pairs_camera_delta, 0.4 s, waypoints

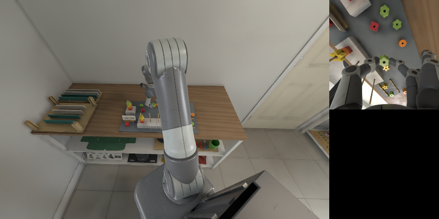R -84 -44 924, 0 65 76, 57 -62 54, 21, tips 0 -23 175, 30 106 172, 0 21 177, -30 106 172. Base. Head -33 49. Camera 788, 0 -66 -75

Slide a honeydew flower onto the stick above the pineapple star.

position x=-34 y=+8 z=-70 rotation rx=-0.2 ry=-11.1 rz=-12.9 grip=-15 thumb thumb_x=+0 thumb_y=+6 thumb_z=-2 index index_x=+0 index_y=-5 index_z=+2 middle middle_x=+0 middle_y=-10 middle_z=-3 ring ring_x=+0 ring_y=+2 ring_z=-1 | base forward=+0 left=+0 turn_left=+0.0 | head pan=+0.1 tilt=+0.0
